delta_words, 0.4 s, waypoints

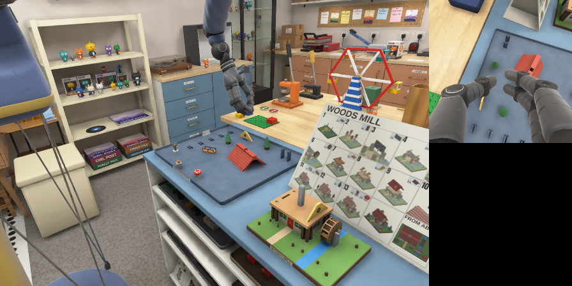R 117 361 1086, 38 86 -33, -63 -2 -78, 12, tips 0 -18 177, 15 17 178, -15 16 178. Camera 544, -3 43 90, 100 7 0

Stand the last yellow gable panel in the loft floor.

R left 15 down 39 away 83 tipaway 1 cw 11 tipright 1 close 1t500501500i500499500m500500500
